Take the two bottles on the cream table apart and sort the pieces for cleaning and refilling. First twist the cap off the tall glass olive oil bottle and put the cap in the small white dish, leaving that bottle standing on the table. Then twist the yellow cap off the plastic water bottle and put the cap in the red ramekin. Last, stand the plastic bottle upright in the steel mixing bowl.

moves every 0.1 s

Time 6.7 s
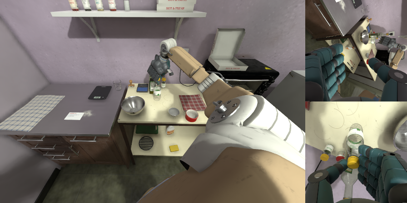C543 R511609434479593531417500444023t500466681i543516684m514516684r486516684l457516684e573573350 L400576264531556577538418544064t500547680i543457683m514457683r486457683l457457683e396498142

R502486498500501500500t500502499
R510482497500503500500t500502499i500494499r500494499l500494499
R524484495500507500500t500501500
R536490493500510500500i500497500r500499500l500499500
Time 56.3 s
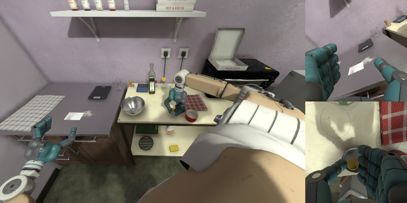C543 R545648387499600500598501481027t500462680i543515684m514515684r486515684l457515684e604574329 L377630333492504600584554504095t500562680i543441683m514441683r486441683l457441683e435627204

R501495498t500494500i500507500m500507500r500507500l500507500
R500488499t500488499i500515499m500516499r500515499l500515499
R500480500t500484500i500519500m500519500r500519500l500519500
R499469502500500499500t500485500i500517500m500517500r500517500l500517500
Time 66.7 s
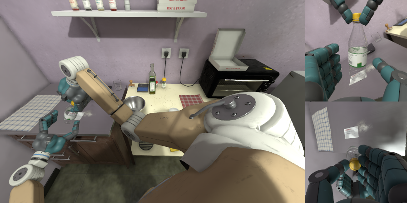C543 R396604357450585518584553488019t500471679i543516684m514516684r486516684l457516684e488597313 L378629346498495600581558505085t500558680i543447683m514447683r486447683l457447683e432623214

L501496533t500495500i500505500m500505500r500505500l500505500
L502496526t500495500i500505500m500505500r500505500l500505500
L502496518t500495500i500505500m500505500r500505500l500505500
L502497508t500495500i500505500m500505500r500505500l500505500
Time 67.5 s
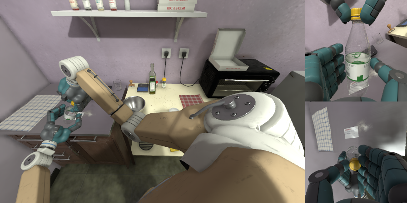C543 R397604357450585518584553487019t500471679i543516684m514516684r486516684l457516684e489597313 L378628357498494600581558505065t500549680i543458684m514458684r486458684l457458684e428617224

Lt500495500i500505500m500505500r500505500l500505500
Lt500501500i500505500m500505500r500505500l500505500
Rt500522493m500486494r500487494 Lt500501500i500505500m500505500r500505500l500505500
Li500505500m500505500r500505500l500499500
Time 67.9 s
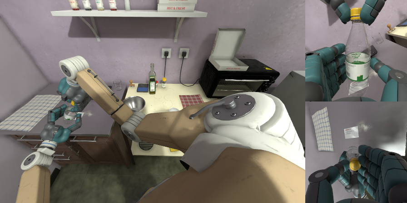C543 R397604357450585518584553487019t500471680i543516684m514516684r486516684l457516684e489597313 L378629357498494600581558505060t500549681i543463684m514463684r486463684l457463684e428617224

Li500505500m500505500r500505500l500499500
Li500505500m500501500r500500499
Li500505500r500499500l500497500
Li500506500r500499500
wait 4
R501498498 Li500501500
Lt500490499i500505499m500505499r500505499l500505499
Lt500480496i500509498m500509498r500509498l500509498
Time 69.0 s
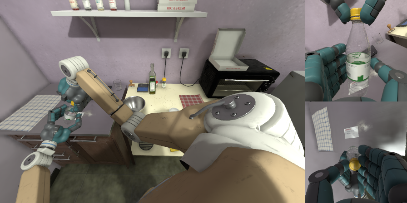C543 R397604357450585518584553488019t500470680i543516684m514516684r486516684l457516684e489597313 L378628357498494600581558505059t500549680i543464684m514464684r486464684l457464684e428617224

R501498499 Lt500472493i500512497m500512497r500512497l500512497
Lt500474494
Lt500474494i500512497m500513497r500513497l500513497
Li500512497
hold
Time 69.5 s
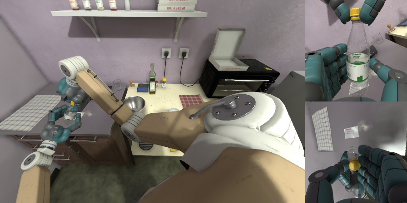C543 R397604357450585518584553487019t500470680i543516684m514516684r486516684l457516684e488597313 L377628357498494600581558505051t500545679i543468683m514468683r486468683l457468683e428617224

hold
hold
R502498501503497500500 L502498499500501500500
R502498502505493499500
R502498501508489499500 L501497498499501500500
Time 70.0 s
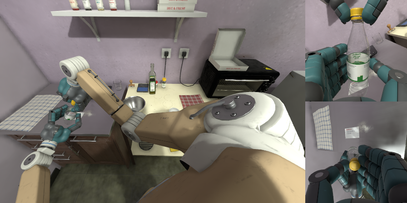C543 R397604357449584518585553493020t500470680i543516684m514516684r486516684l457516684e489597313 L378629357498495600581558505051t500545679i543468683m514468683r486468683l457468683e427617225

R502498500510487500500 L501497498499502500500
R502499499511485500500 L501497498499503500500
R502499500512483499500 L501498498498503500500
R502498500515480499500 L501498498498503500500
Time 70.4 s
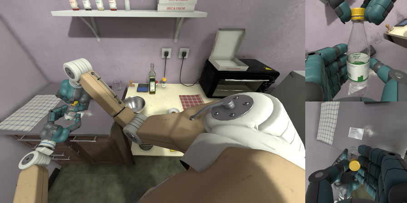C543 R397604358445581520583551524019t500470680i543515683m514515683r486515683l457515683e491600312 L377629357500496600581558502051t500545679i543468683m514468683r486468683l457468683e426617225

R502498501517478499500 L501497498498504500500
R502498501518475499500 L501497498498504501500
R502498501520473498500 L501497498497504501500
R502498501521472498500 L502497499497504500500
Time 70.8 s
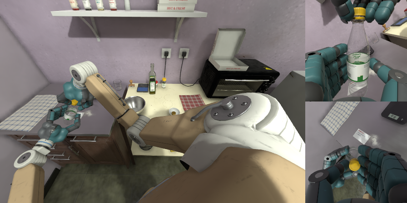C543 R397604358439577519566537565019t500470680i543515683m514515683r486515683l457515683e494603312 L377628357505500600581558496051t500545679i543468683m514468683r486468683l457468683e424615225

R502498501520472499500 L502497498498504500500
R502498501520472499500 L501497498498504500500
R502498501520473499500 L501497498498503500500
R501498501520473499500 L501497498498503501500
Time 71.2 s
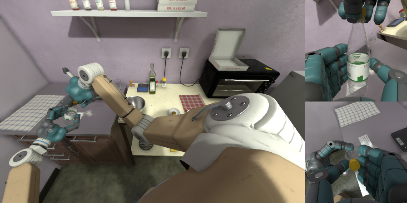C543 R397604359433573515537515592019t500470680i543515683m514515683r486515683l457515683e498605314 L377628357509503600581558491051t500545679i543468683m514468683r486468683l457468683e422614225

R501498501520473498500 L501497498498504501500
R501497501521473498500 L501497498498504500500
R501497501521472499500 L501497498498503500500
R501497501520472499500 L501497497499503500500
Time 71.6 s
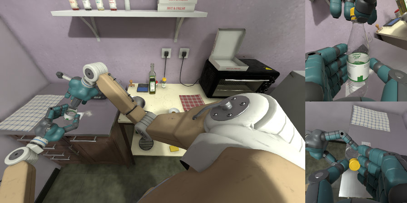C543 R396604359429570506491482598019t500470680i543515683m514515683r486515683l457515683e501604318 L377628357514506599580558485051t500545679i543468683m514468683r486468683l457468683e419612226

R501497501520473499500 L501497497499503500500
R501497501520473499500 L501497498498504500500
R500497500520473499500 L501498497498504500500
R500496500521473499500 L501497497498503500500
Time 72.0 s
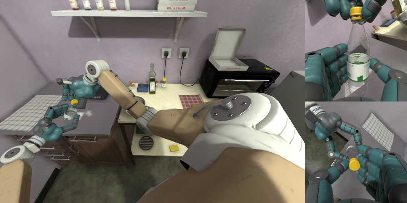C543 R396603359429570498457459581019t500470680i543515683m514515683r486515683l457515683e502601322 L377628357518509598579558480051t500545679i543468683m514468683r486468683l457468683e416610227

R500496500521473499500 L502497497498503500500
R501496500520473499500 L502497497498504500500
R500496499520473499500 L502497498498504500500
R500497499521473499500 L501498498498504500500
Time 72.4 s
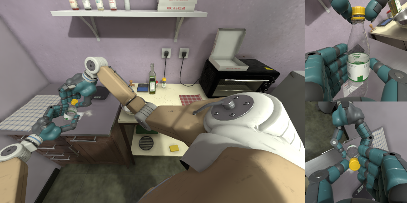C543 R396603359433573490429439535019t500470680i543515683m514515683r486515683l457515683e501597326 L377628357522513597578557474051t500545679i543468683m514468683r486468683l457468683e414608228

R500496499521472499500 L501497497499504500500
R500496498520473498500 L502498497499503501500
R500496498520473498500 L502497497498503501500
R501497498520473499500 L502497497498504500500
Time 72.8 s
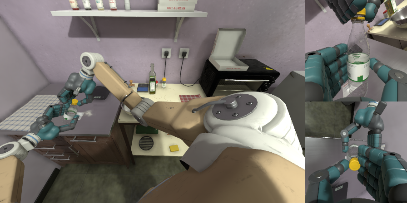C543 R396603359439578486423437491019t500470680i543515683m514515683r486515683l457515683e497592328 L377628357526515595577556470051t500545679i543468683m514468683r486468683l457468683e412606229

R501496498520473499500 L502497497498504500500
R501497498520472499500 L502498497499504500500
R501497497521472498500 L502497497499504501500
R501497497521473498500 L502497497498504501500
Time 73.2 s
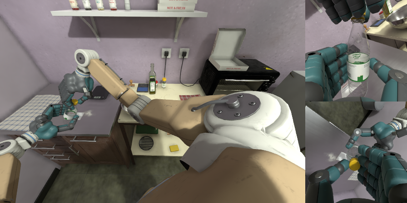C543 R396603358446583486440450438019t500470680i543515683m514515683r486515683l457515683e494588328 L377628357531518593575555464051t500545679i543468683m514468683r486468683l457468683e409602231

R501496497520473498500 L502497497498503500500
R501497498520473499500 L502497497498503500500
R502498498521473499500 L502497497498504501500
R502498498521473499500 L502497497499504501500
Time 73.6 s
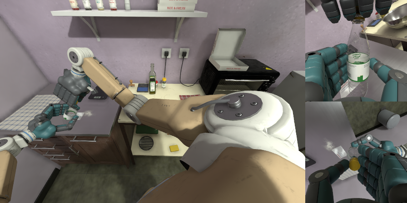C543 R396603357452587491472475407019t500470680i543515683m514515683r486515683l457515683e490586327 L376628357535522591574554459051t500545679i543468683m514468683r486468683l457468683e407599233

R502497498521472498500 L503496498499504500500
R503498497520472498500 L503497497498503500500
R503497497519473498500 L503496497498503501500
R504498497518475498500 L503496497498503501500
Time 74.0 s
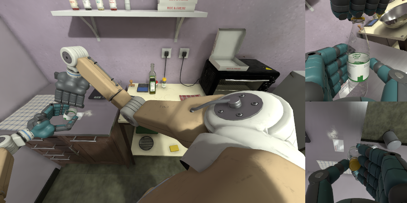C543 R397602357456590498513504401019t500470680i543515683m514515683r486515683l457515683e488586324 L377628357539524589572553454051t500545679i543468683m514468683r486468683l457468683e405595236

R504497498517477499500 L504495498499503500500
R504497498514481499500 L504496497499502500500
R504496499510487499500 L504496497499502501500
R503497499505493500500
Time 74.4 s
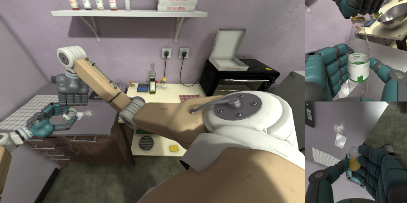C543 R398602357457590504536521409019t500470680i543515683m514515683r486515683l457515683e487588322 L376628357542526587570552451051t500545679i543468683m514468683r486468683l457468683e403591238

hold
hold
hold
hold
R505493498
